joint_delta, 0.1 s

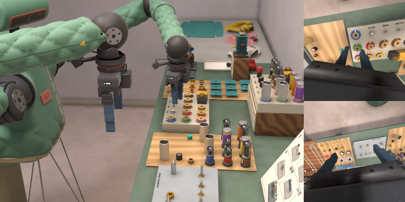R joints 15 118 5 116 124 -96 25, 508 -539 347, 0 0 -100, 0 100 0, 110. L joints 111 32 -102 115 -74 83 -125, 650 19 134, 0 1 -100, 41 91 1, 34. Torso joints 488. Base. Camera 676 -1408 793, -8 90 -42, 100 7 -3

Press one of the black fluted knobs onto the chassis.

R501500500500501500500500 L497440505468505488542500
